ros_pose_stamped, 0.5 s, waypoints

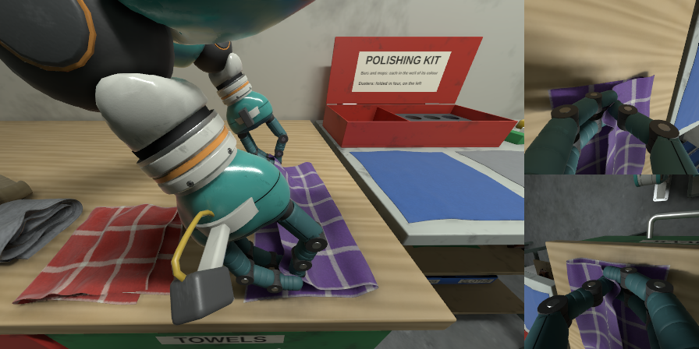R 312 -31 858, -1 -49 -87, -1 87 -49, 0, tips 0 -6 143, 12 -1 145, -12 3 146. L 564 -29 857, 0 -49 -87, 0 -87 49, 0, tips 0 4 145, 12 -2 147, -12 -1 147. Base. Head 0 33. Camera 197 0 1055, 84 0 -54, 0 -100 0
right_pose: {position: {x: 0.3117, y: -0.0312, z: 0.8576}, orientation: {x: 0.004, y: -0.967, z: 0.254, w: 0.005}}
right_gripper: {position: 0.0000}
right_thumb: {thumb_x: 0.0000, thumb_y: -0.0058, thumb_z: 0.1425}
right_index: {index_x: 0.0115, index_y: -0.0007, index_z: 0.1445}
right_middle: {middle_x: -0.0115, middle_y: 0.0027, middle_z: 0.1457}
left_pose: {position: {x: 0.5644, y: -0.0292, z: 0.8570}, orientation: {x: 0.968, y: 0.001, z: 0.001, w: 0.251}}
left_gripper: {position: 0.0000}
left_thumb: {thumb_x: 0.0000, thumb_y: 0.0036, thumb_z: 0.1448}
left_index: {index_x: 0.0115, index_y: -0.0017, index_z: 0.1474}
left_middle: {middle_x: -0.0115, middle_y: -0.0011, middle_z: 0.1469}
base: {forward: 0.0000, left: 0.0000, turn_left: 0.000}
head: {pan: 0.000, tilt: 0.576}

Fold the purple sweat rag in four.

right_pose: {position: {x: 0.3123, y: -0.0125, z: 0.8507}, orientation: {x: 0.008, y: -0.972, z: 0.235, w: 0.004}}
right_thumb: {thumb_x: 0.0000, thumb_y: 0.0073, thumb_z: 0.1353}
right_index: {index_x: 0.0115, index_y: -0.0106, index_z: 0.1390}
right_middle: {middle_x: -0.0115, middle_y: -0.0115, middle_z: 0.1382}
left_pose: {position: {x: 0.5652, y: -0.0111, z: 0.8511}, orientation: {x: 0.973, y: 0.002, z: 0.001, w: 0.231}}
left_thumb: {thumb_x: 0.0000, thumb_y: -0.0166, thumb_z: 0.1335}
left_index: {index_x: 0.0115, index_y: 0.0156, index_z: 0.1375}
left_middle: {middle_x: -0.0115, middle_y: 0.0160, middle_z: 0.1374}
